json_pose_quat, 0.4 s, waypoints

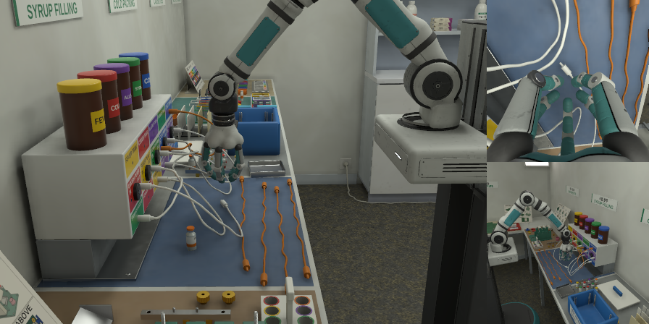R 577 -72 899, 2 -4 -100, -37 93 -4, 31, tips 0 -24 146, 22 -7 146, 13 18 146, -14 19 146, -22 -7 146. Base. Camera 496 1192 1375, 2 -94 -33, -100 -2 -2
{"arm": {"position": [0.577, -0.072, 0.899], "rotation": [0.004, -0.187, 0.982, -0.021], "gripper": 0.031, "thumb": [0.000, -0.024, 0.146], "index": [0.022, -0.007, 0.146], "middle": [0.013, 0.018, 0.146], "ring": [-0.014, 0.019, 0.146], "little": [-0.022, -0.007, 0.146]}, "base": [0.000, 0.000, 0.000]}

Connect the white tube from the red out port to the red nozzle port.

{"arm": {"position": [0.578, -0.075, 0.877], "rotation": [0.002, -0.200, 0.980, -0.017], "gripper": 0.033, "thumb": [0.000, -0.025, 0.147], "index": [0.023, -0.007, 0.147], "middle": [0.014, 0.019, 0.147], "ring": [-0.015, 0.020, 0.146], "little": [-0.023, -0.008, 0.146]}}
